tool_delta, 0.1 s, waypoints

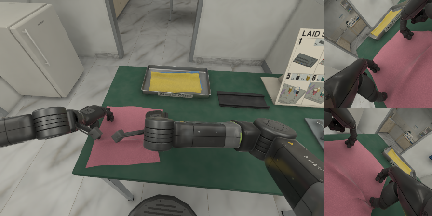R -33 500 284, 2 100 6, -13 -5 99, 51, tips 15 13 124, 23 78 125, 6 79 125, -10 41 66, -21 39 59. L -226 500 304, -2 100 5, -32 4 -94, 67, tips 14 -5 125, 24 -87 125, 6 -87 126, -10 -40 66, -21 -39 60. Base. Head 6 49. Camera 516, 0 78 62, 100 0 0

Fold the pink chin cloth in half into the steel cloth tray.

R499506504500499500504t500496500i500500500m500500500r500500500l500500499 L498495504501500500501t505500500i500500500m500500500r500500500l500500500 B500501500 E501500
